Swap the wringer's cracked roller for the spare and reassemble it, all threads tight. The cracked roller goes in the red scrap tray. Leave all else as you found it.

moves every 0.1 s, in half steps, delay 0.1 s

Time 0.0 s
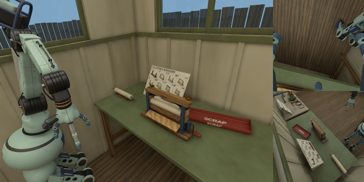C527 R424614379500600500448501586142t500418647i571541647m429541647e368519439

hold
B501499500
B502497501
B505493502
B508490503
B511487504
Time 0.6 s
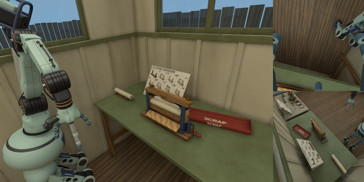C527 R425614379501600500448501585142t500418647i571541647m429541647e370519439

B513484505
B515480505
B517477506
B519475507
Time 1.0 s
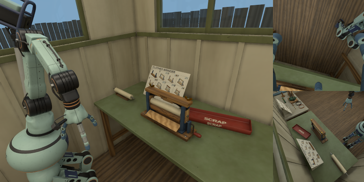C527 R434614377501600500447501585142t500418647i571541647m429541647e378519436

B521473508
B523471508
B525468509
B527466510
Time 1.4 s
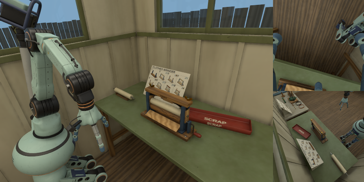C527 R450614374501600500445501584142t500418647i571541647m429541647e392519431

B528464510
B528463511
B529463511
B530462511
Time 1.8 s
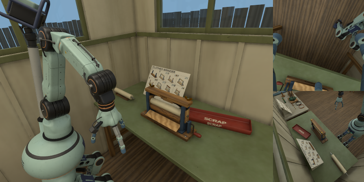C527 R470614370500600500442501582142t500418647i571541647m429541647e411519426

B531461511
B531460511
B530461511
B530461511
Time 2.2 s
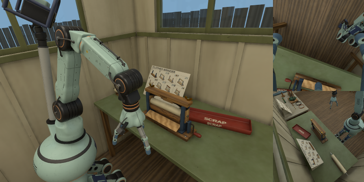C527 R496614366500600500439500580142t500418647i571541647m429541647e437519419

B530462511
B529463511
B528465510
B527466510
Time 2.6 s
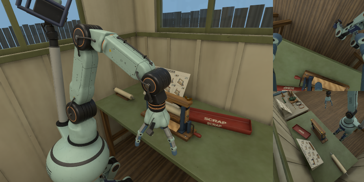C527 R516614364500600500437500578142t500418647i571541647m429541647e452519416

B526467509
B524469509
B522471508
B520474508
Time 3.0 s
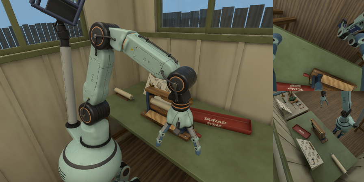C527 R535614362500600500435500576142t500418647i571541647m429541647e470519412

B518476507
B516479506
B514482505
B511486504
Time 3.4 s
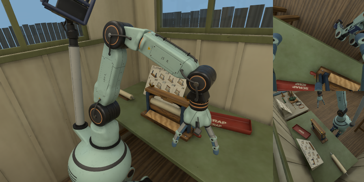C527 R549614361500600500433500575142t500418647i571541647m429541647e483519410

B509489503
B507492502
B504494502
hold
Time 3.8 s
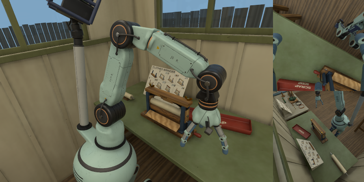C527 R557614361500600500433500574142t500418647i571541647m429541647e491519409

hold
hold
hold
hold
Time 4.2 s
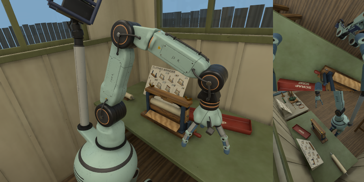C527 R557614361501600500432501574142t500418647i571541647m429541647e490519409

hold
hold
R503500518500504500500t500507500i494497500m506497500
R509500537500510500500t500512500i490494500m510494500
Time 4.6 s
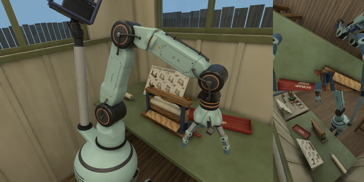C527 R557614361500600500432501574142t500418647i571541647m429541647e491519409

R513498560500520500500t500511500i490494500m510494500
R516496577500530500500t500509499i491495499m509495499
R521496595500542500500t500506500i491495500m509495500
R526496612500552500500t500505500i490495500m510495500
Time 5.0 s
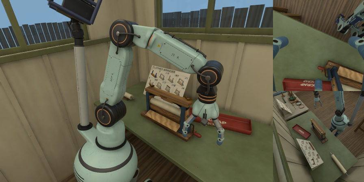C527 R560614376500600499447501585119t500432647i558533647m442533647e487518415

R527498618502562499500t500506500i490494500m510494500
R527496621502570499500t500507500i490494500m510494500
R527496621503572500500t500508500i490494500m510494500
R527496621503572500500t500508500i490494500m510494500
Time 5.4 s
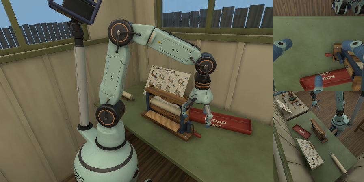C527 R565613401500600499492501600096t500440647i546527647m454527647e486518419

R528498622502574499500t500508500i490494500m510494500
R528496622502572499500t500508500i490494500m510494500
R528496622502566499500t500508500i495497500m504497500
R526498616502558499500t500511500i496498500m504498500
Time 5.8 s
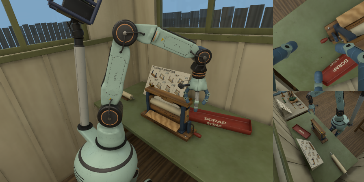C527 R570612425500600499539501592074t500448647i536521647m464521647e488519422

R523498604503548500500t500512500
R520498587503536500500t500507499i488493497m512493497
R518498566502524499500t500504500i499500500m501500500
R512500545502514499500i501501500m499501500
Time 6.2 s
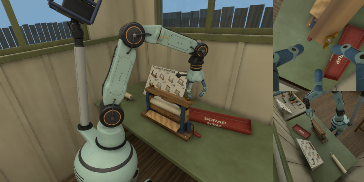C527 R575612449500600499571501571054t500461646i529517646m471517646e495523428

R506498523i505503501m495503501
R502500506503502500500
R500500500
hold
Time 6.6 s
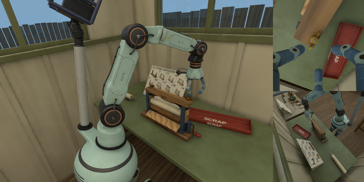C527 R576612454500600500574500567059t500462647i532519647m468519647e496524429

R500502500
R501518502
R501536502
R501544502
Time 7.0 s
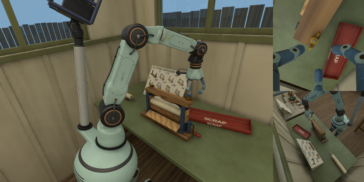C527 R576614454500600500574500567059t500462647i532519647m468519647e497524429

R501540502499502498500
R500524500
R500508500
hold
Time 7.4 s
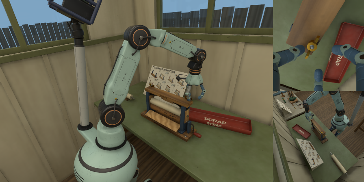C527 R576621454500600500574500567059t500462647i532519647m468519647e499525430

R500500500
R503500500
R518498504503498500500
R531498510
R532500521
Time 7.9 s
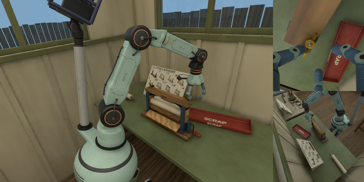C527 R579621455500600501574499567060t500461647i532519647m468519647e500526430

R522500534t500503499
R503500539
R488500538t500505499
R474500529
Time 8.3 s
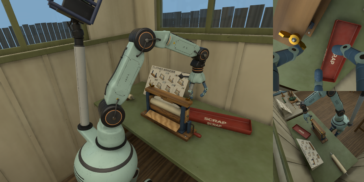C527 R582621462500600501574500567060t500460647i532519647m468519647e504529432

R462500515
R459500497t500501500
R464500481t500499500
R477500467t500497501
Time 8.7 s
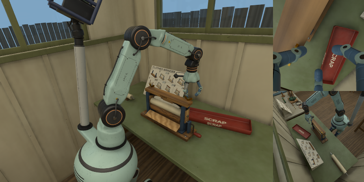C527 R574621464501600501574499568056t500467646i532519647m468519647e500526432

R491500460t500495501
R509500461t500494501
R526500467t500494501
R539500482
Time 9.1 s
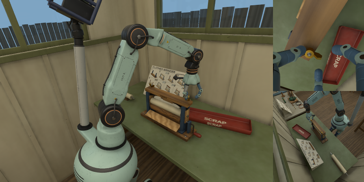C527 R574620456500600501574499567058t500463646i532519647m468519647e497524430

R543500499
R537500518
R526500530t500502500
R509498537t500504500
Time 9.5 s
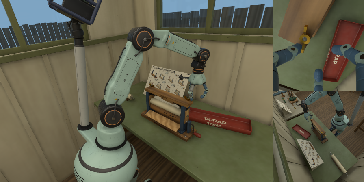C527 R582620457500600501574500567062t500458647i532519647m468519647e503527431

R495500541t500505499
R477500533t500506499
R465500523t500506499
R458498503
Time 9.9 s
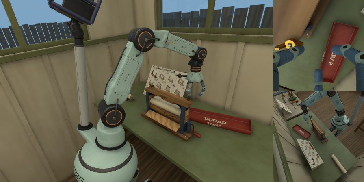C527 R579620464500600501574499568059t500463646i532519647m468519647e503528433

R461500486
R472500471
R485500462t500496501
R504500460t500494501
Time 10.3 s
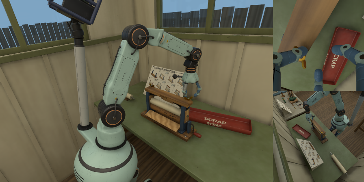C527 R572620459500600501574499567055t500468646i532519647m468519647e496524430

R521500463t500494501
R535500477t500494501
R541500493
R540500511
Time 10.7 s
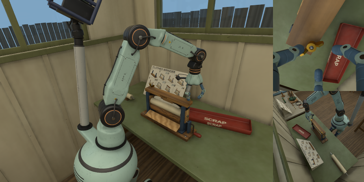C527 R577620454500600501574499567061t500460647i532519647m468519647e499525430

R531500527t500502500
R517500537
R500500542t500505499
R483500534t500506499
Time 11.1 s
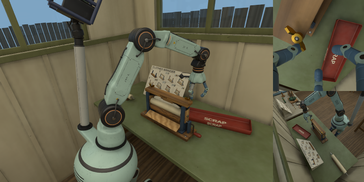C527 R582620460500600501574500567062t500458648i532519647m468519647e504528432

R468500528t500506499
R461498511t500504499
R458500493
R467500474
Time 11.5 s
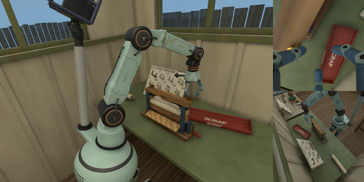C527 R576620464500600501574499568056t500466646i532519647m468519647e501527433

R479500463t500497501
R498500460t500496501
R515500462t500495501
R532500472t500495501
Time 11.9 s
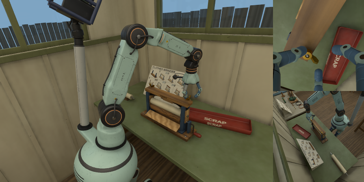C527 R573620456500600501574499567057t500465646i532519647m468519647e497524430

R541500485t500496501
R541500505
R535500522
R522500534
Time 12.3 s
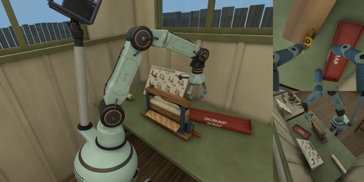C527 R581620456500600501574500567062t500458647i532519647m468519647e501526430

R506500540t500504499
R488500538t500505499
R473500531t500505499
R462500515t500505499
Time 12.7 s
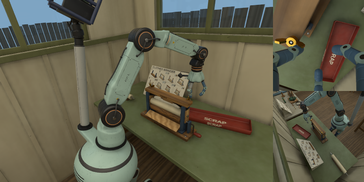C527 R581620463500600501574499568060t500461647i532519647m468519647e504528433

R457500499
R463500479
R474500467t500497501
R492500461t500495501
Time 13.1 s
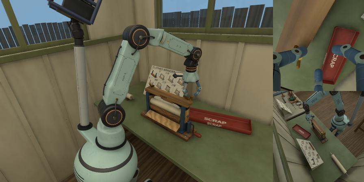C527 R572620461500600501574499568056t500467645i532519647m468519647e497524431

R505500459t500494502
R501504467t500495501
R488506476t500496501
R484506487
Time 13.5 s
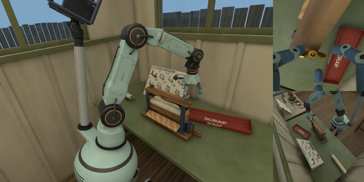C527 R572620454500600501574499567059t500462647i532519647m468519647e496524429

R488502494t500499500
Rt500501500
R500500500
hold
hold
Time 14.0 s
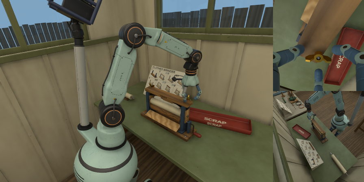C527 R570621453500600501574499567059t500462647i532519647m468519647e494523428

Rt500507500i495497500m505497500
Rt500513500i490494500m510494500
Rt500513500i490494500m510494500
Rt500513500i490494500m510494500
Rt500513500i490494500m510494500
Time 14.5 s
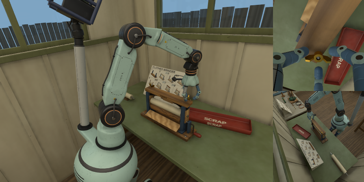C527 R570621453500600501574499567038t500474647i524514647m476514647e494523428

Rt500513499i490494500m510494500
Rt500508499i490494500m510494500
Rt500507499i495497500m505497500
Rt500504498i498499499m502499499
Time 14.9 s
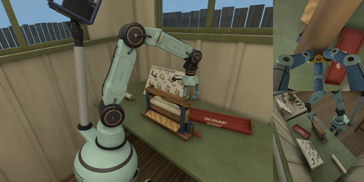C527 R570621453500600501574499567018t500483648i515508647m486508647e494523428

Rt500508496i493497496m506497496
Rt500512494i488494493m511494493
Rt500514493i485492491m514492491
R503500500500496500500i486493492m513492492
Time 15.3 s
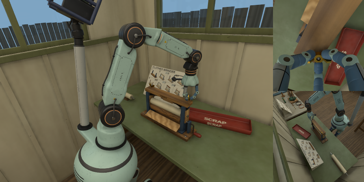C527 R570621453500600501574499567015t500485647i514507647m487508646e494523428

R503498500500476500500
R503498500500452500500
R503498500500422500500
R503498500500398500500
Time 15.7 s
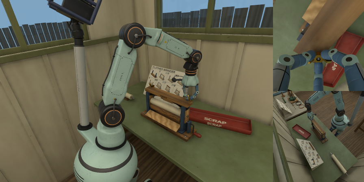C527 R570621453500600501561500579013t500485647i513506646m487507646e494523428

R503498500500388500500
R503498500502388499500
R503498500502388499500
R503498500499386498500
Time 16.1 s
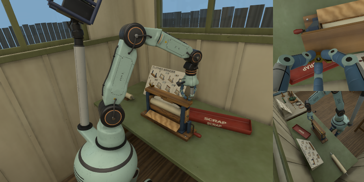C527 R570621453500600501478499597013t500486647i513506646m487507646e494523428

R501498502499394498500
R501498502500406500500
R501494502500428500500
R501492502500454500500t500511495i486495493
